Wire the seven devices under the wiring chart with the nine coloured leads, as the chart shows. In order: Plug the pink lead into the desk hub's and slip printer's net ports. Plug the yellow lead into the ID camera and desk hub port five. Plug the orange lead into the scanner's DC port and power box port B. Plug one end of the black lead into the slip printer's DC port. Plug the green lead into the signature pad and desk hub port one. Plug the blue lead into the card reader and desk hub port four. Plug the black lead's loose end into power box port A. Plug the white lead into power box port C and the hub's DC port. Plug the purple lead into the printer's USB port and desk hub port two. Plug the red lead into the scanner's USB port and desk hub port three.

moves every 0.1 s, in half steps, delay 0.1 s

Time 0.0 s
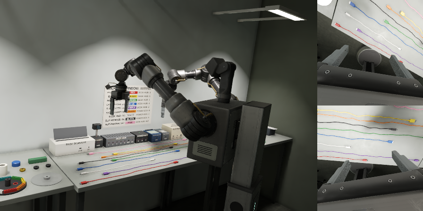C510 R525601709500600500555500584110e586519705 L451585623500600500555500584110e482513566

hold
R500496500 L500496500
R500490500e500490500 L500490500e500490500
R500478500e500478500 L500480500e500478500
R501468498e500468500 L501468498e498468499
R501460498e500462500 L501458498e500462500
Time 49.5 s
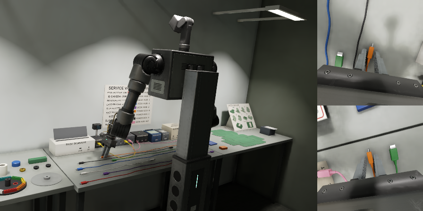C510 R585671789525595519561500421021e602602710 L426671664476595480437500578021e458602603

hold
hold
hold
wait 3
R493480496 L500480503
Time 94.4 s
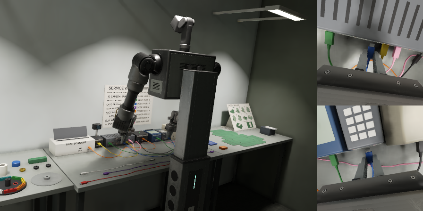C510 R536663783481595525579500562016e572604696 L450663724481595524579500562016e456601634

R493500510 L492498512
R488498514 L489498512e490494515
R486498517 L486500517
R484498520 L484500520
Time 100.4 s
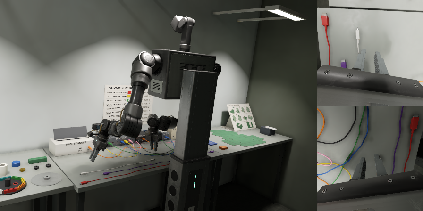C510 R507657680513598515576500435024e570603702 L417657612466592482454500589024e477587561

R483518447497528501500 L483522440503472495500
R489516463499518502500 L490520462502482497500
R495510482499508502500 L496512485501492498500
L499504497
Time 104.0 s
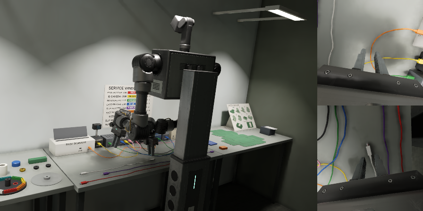C510 R504661669514598511561500421024e565603693 L442652668479596482437500578024e482605608

L543502604504500498500
L543502604505500496500e492494586
L544504602e496490589
L546504603503500495500
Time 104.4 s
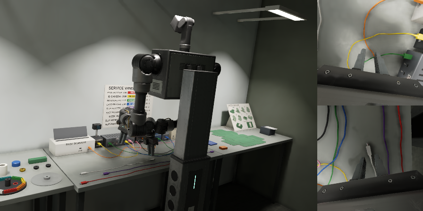C510 R504661669514598511561500421024e565603693 L451652689481597484437500578024e479605624

L544504602
L543504604503500495500
L543506604
L543508604505500496500
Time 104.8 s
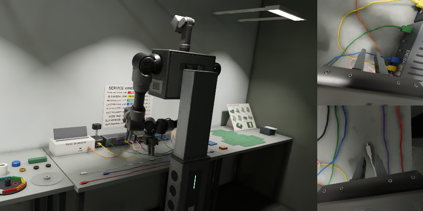C510 R504661669514598511561500421024e565603693 L460653710483597485437501578024e475602642

L544510602505500496500
L544512602505500496500
L544512600503500495500
L536516587503500495500
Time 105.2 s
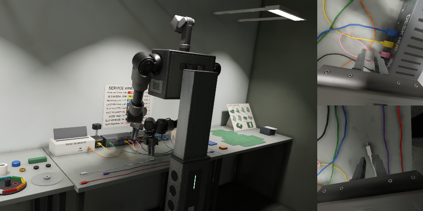C510 R504661669514598511561500421024e565603693 L469656730485598487437500578024e471594661

L529518568e495448576
L516512537504500498500e496466545
hold
hold
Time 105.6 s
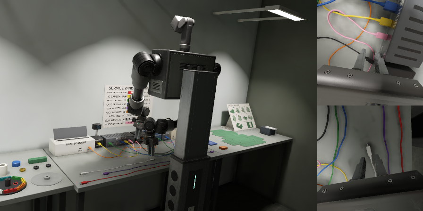C510 R504661669514598511561500421024e565603693 L474658742486598488437500577024e471584677

L501500498
hold
L502496501500502500497
L503486502500506500497
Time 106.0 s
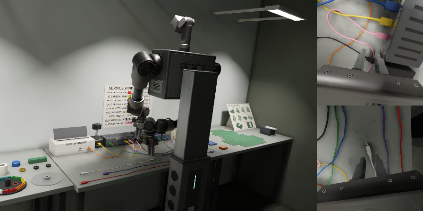C510 R504661669514598511561500421024e565603693 L474658742487598489437500578024e470584677

L503482502500516500500
L505486503500526500500
L502492504499534502500
L504496505499538502500e500506493
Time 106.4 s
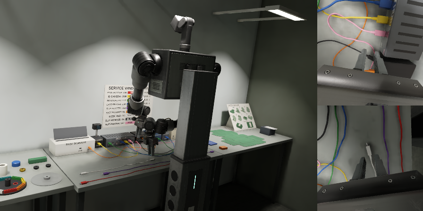C510 R504661669514598511561500421024e565603693 L474655742485598491447500585021e471584676

L504498505499540502500e503512485
L505498503499540502500
L504498505500540500500
L505500503500540500500
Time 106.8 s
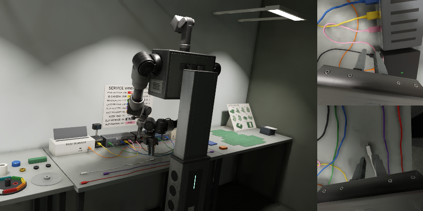C510 R504661669514598511561500421024e565603693 L475655743482598495473500596021e471586674

L502502504501540503500
L504502505501538503500
L504502505500538500500
L505502503500540500500
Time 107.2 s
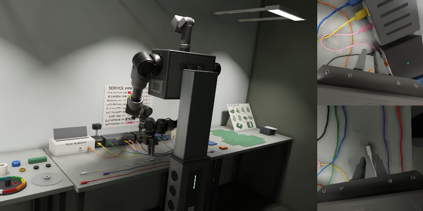C510 R504661669514598511561500421024e565603693 L476655744480598500500500600021e469586674

L503502502500540500500
L505504503499540502500
L504504505499540502500
L504504505502538501500
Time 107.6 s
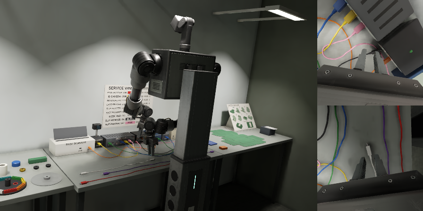C510 R504661669514598511561500421024e565603693 L477656745480598506528500596021e466585674

L504504505502538501500
L505504503500540500500
L503504502500540500500
L503504502500540500500
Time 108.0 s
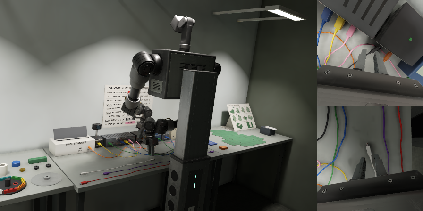C510 R504661669514598511561500421024e565603693 L478657746482598511554500584021e463584674

L504504505502540501500
L504504505502540501500
L505504503500540500500
L505506503500538500500e478488507
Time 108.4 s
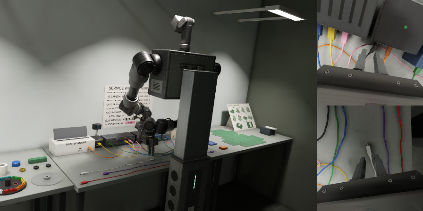C510 R504661669514598511561500421024e565603693 L478658747485597517575500566021e459583674

L502506504502540501500
L502506504502540501500
L505506503500540500500
L503506502501538498500
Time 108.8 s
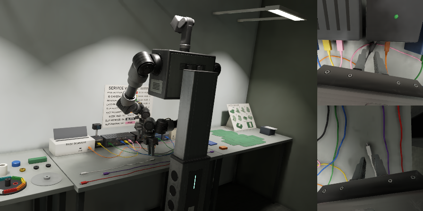C510 R504661669514598511561500421024e565603693 L479659747490597521590500543021e455581675

L502506501501536498500
L502506501500530500500
L502504504500520500500
hold
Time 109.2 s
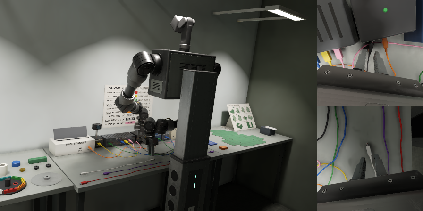C510 R504661669514598511561500421024e565603693 L480660748495597523598500521021e452580676

hold
hold
L500502500504498501500
L501506503509498501500
L501518506511496502500
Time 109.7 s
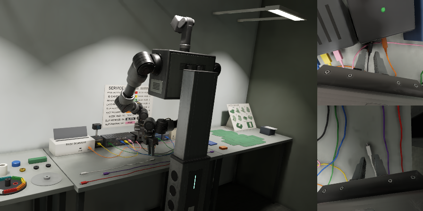C510 R504661669514598511561500421024e565603693 L480660748495597524598500519021e451579676

L501526506511496502500
L501532506
L499530504
L501524503
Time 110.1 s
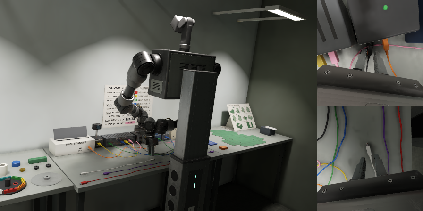C510 R504661669514598511561500421024e565603693 L480665749494595530598500521021e451581674

L500516500
L501508498
hold
L500500500
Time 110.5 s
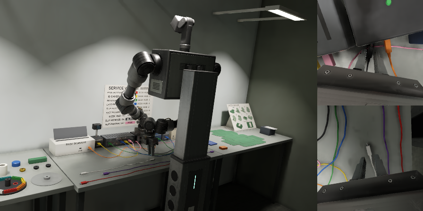C510 R504661669514598511561500421024e565603693 L480669749494595530598500521021e453582674

L500500500500500500479
hold
hold
hold
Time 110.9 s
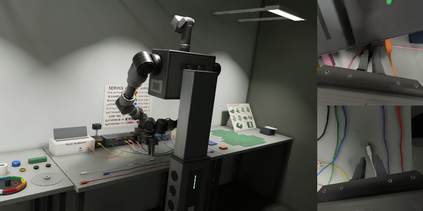C510 R504661669514598511561500421024e565603693 L480669749494595530598500521011e453582674

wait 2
L503494492500496500500
L507488483500488500500e492506490
L510484482500478500500
L512484486500470500500
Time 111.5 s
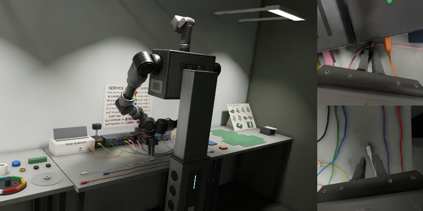C510 R504661669514598511561500421024e565603693 L481668748493595530597500525011e452582673

L512486493500464500500
L509486497500464500500
L507488500500466500500
L506490502500470500500
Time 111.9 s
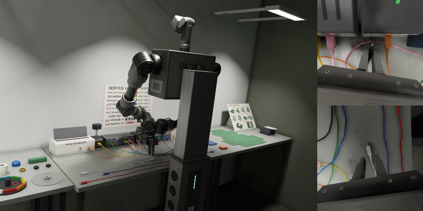C510 R504661669514598511561500421024e565603693 L483665746486595528589500546011e455585671

L504492505500476500500
L500494507499484502500
L499496504499492502500
hold
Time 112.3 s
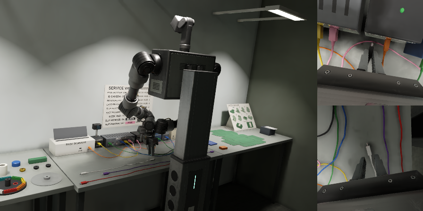C510 R504661669514598511561500421024e565603693 L483663747482595525580499560011e460586672

hold
hold
L494500506505500503500
L489500512508500506500
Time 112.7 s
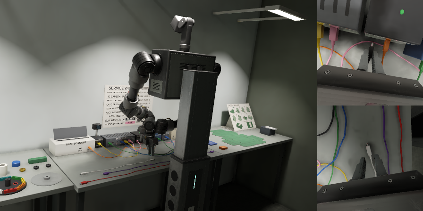C510 R504661669514598511561500421024e565603693 L483663747481595524579500561011e460586672

L488500514
L492498512
L493500510
L492500512
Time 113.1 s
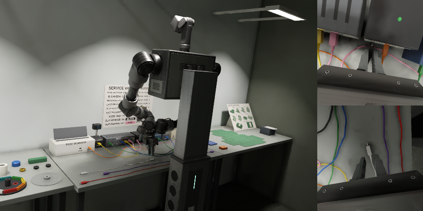C510 R504661669514598511561500421024e565603693 L481663749479594528579500562011e459585672

L489500512
L487500515
L486500517
L486500517
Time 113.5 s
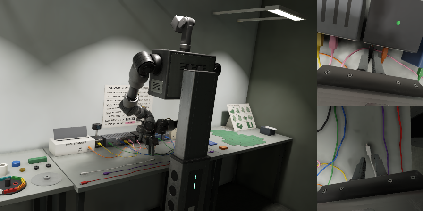C510 R504661669514598511561500421024e565603693 L480663751479594527579500561011e459584674

L486502517504498501500
hold
hold
hold
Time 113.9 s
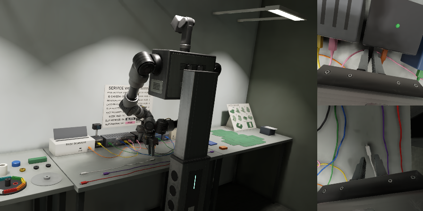C510 R504661669514598511561500421024e565603693 L479663752479594527579499562011e459583675

L497500505
L501500498
L502500497
hold
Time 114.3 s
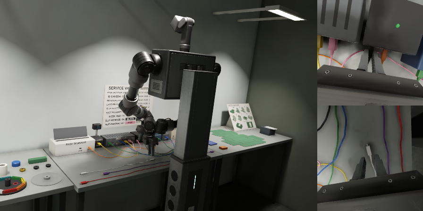C510 R504661669514598511561500421024e565603693 L479663752479594528579499562011e459584674

hold
L501500498499500502510
L500500500499500502508
hold
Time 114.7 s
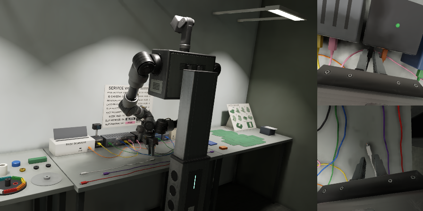C510 R504661669514598511561500421024e565603693 L480663751478593528579500562021e459584674

hold
hold
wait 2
L499486487e487502491
L496472471
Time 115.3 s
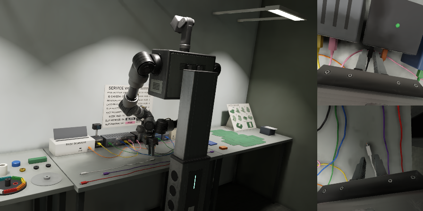C510 R504661669514598511561500421024e565603693 L479663751478593528579500562019e459584674

L484466446503496502500
L473468422507488504505
L466474404507480507500
L460480398507474507500
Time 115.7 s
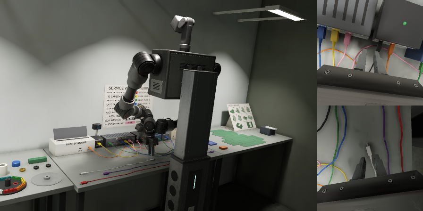C510 R504661669514598511561500421024e565603693 L477657742476592529577499564021e452588664

L457486396506470506500
L456490393506470506500
L455492392503470507500
L455494392503468507500
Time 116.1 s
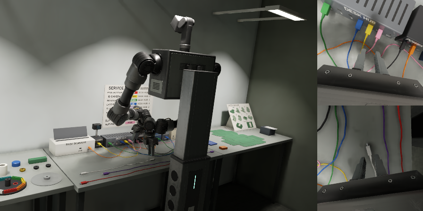C510 R504661669514598511561500421024e565603693 L469653721467590528563499577024e445595644

L455498392501468506500
L452500393501468506500e472500416
L452500393502468504500e474496417
L453500394502468504500e474490417
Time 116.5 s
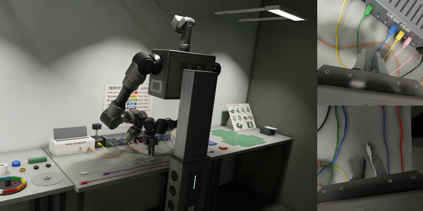C510 R504661669514598511561500421024e565603693 L459652700458588522545500589024e439596627

L453500394501468503500e472486416
L453502394499468502500
L454504389499470502500
L457504389499474502500
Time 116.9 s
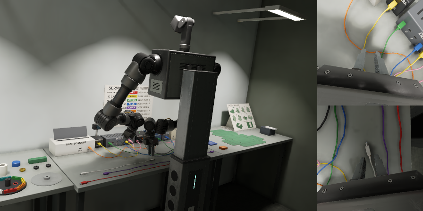C510 R504661668514598512562501421024e565603693 L449652679453587511522499598024e435594609

L456504390502476501500
L450502399503474499500
L450506396501470498500
L452508393499472497500
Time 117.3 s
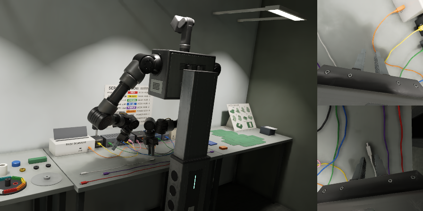C510 R504661669514598511562500421024e565603693 L440653657452588501500499600024e429587592

L453508391502474494500
L451504402503472495500
L453508401503468495500
L454510404503468495500
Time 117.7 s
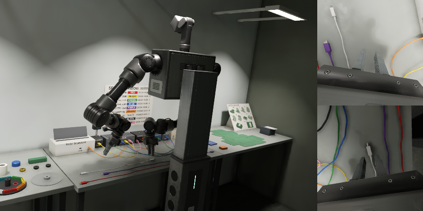C510 R504661669514598511561500421024e565603693 L430655636456589490478500598024e430578573

L454510404503468492500
L456510408504468493500
L456510408503466495500
L456510412502466497500
